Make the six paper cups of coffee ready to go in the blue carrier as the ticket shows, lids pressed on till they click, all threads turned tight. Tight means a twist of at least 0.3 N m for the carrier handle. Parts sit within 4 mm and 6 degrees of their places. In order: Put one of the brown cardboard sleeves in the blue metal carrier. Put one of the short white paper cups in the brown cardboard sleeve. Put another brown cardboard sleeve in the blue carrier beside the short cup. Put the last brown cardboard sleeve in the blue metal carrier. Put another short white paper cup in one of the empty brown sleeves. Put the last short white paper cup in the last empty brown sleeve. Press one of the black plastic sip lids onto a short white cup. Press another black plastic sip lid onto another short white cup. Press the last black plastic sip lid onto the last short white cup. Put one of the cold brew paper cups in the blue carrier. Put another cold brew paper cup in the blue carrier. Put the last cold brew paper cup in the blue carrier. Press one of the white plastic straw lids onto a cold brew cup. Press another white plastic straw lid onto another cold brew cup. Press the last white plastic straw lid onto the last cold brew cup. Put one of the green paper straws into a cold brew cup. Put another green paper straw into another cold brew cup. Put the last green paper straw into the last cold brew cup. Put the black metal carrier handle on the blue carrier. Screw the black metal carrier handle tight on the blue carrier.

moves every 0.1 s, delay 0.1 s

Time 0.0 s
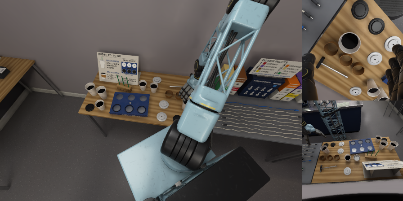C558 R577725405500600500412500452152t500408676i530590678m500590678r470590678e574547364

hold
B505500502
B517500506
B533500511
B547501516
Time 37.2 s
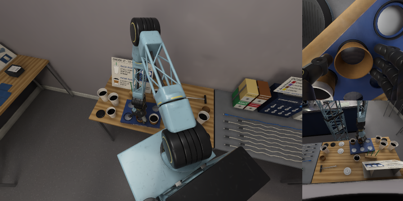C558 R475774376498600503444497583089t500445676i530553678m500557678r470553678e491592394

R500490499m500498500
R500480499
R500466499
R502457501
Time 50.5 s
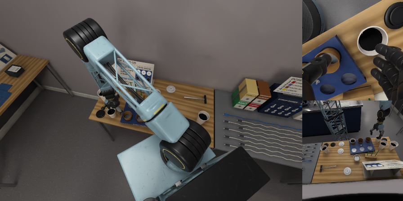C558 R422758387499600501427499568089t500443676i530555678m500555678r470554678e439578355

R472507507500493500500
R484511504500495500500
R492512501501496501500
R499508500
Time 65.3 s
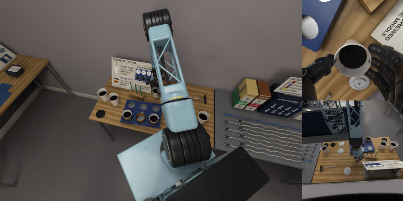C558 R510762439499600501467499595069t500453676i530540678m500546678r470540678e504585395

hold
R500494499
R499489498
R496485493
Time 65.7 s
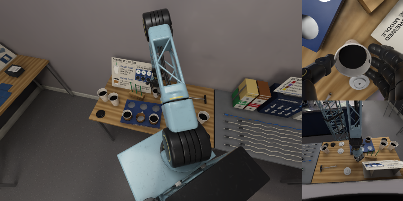C558 R510762439499600501467499595069t500454676i530540678m500546678r470540678e504585394

R493484485
R488486475
R483488466
R478489457
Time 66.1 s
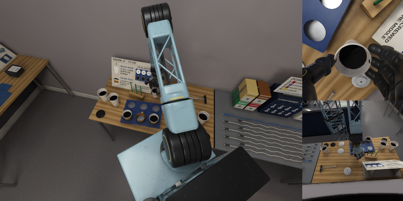C558 R508756433499600502468498595069t500454676i530540678m500546678r470540678e503578392

R475487452500500500500
R475487449
R475487449
R474487449
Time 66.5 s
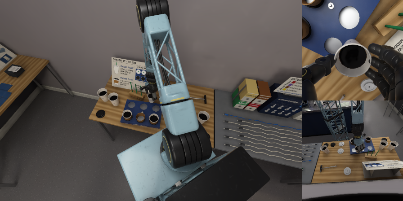C558 R498751415499600502468498595069t500454676i530540678m500546678r470540678e499569387

R474488449
R475488449500500500500
R476488451
R479489457
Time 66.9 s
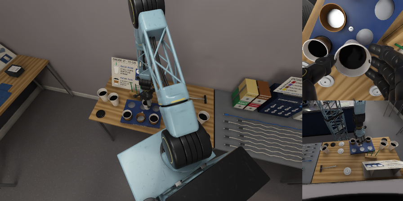C558 R487745392499600503468497595069t500454676i530540678m500546678r470540678e491560379

R482492464
R486498474
R491505482
R496509490
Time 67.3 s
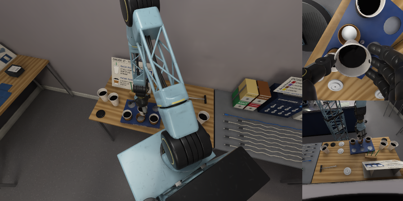C558 R479743379500600503468497595069t500454676i530540678m500545678r470540678e487559377

R498510496500500501500
R499506499
hold
hold
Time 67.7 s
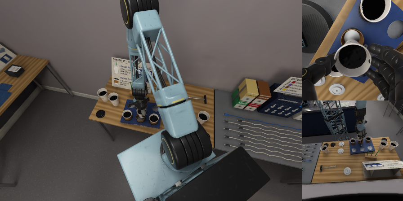C558 R478747377499600503468497595069t500454676i530540678m500545678r470540678e488562379

hold
hold
hold
hold
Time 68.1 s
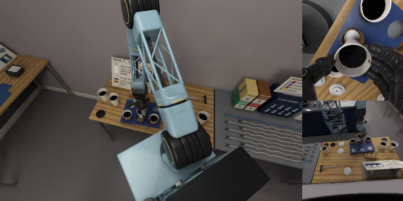C558 R479747377499600503468497595069t500454676i530540678m500545678r470540678e488562379

hold
hold
hold
hold
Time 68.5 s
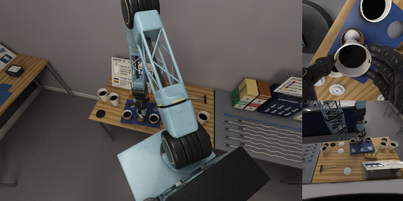C558 R479747377499600503468497595069t500454676i530540678m500545678r470540678e488562379

hold
R495502498
R490506497
R489513497
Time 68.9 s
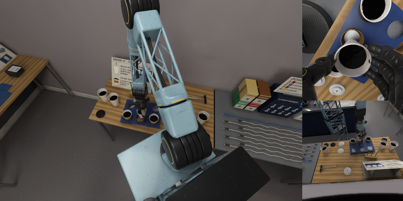C558 R478747377499600503468497595069t500454676i530540678m500546678r470540678e487562379

R492520498e500522512
R497527498e505530518
R500531500500500501500e506534519
R500532500e503534517
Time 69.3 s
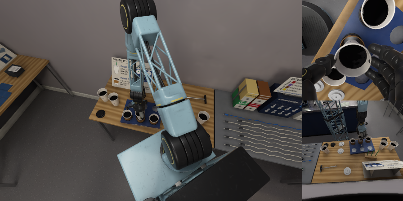C558 R475755376499600503468497595069t500454676i530540678m500546678r470540678e486570383

R499529500e504532515
R500521499e504524511
R501515500t500503500r500499500e505516508
R501508500t500501500m500499500r500499500
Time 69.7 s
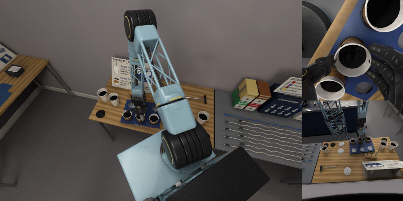C558 R475767376498600502468497595069t500454676i530540678m500545678r470540678e487584390

R500503500t500499500m500501500r500501500
Ri500501500
Rt500499500i500502500m500501500r500502500
Rt500498500m500501500r500502500
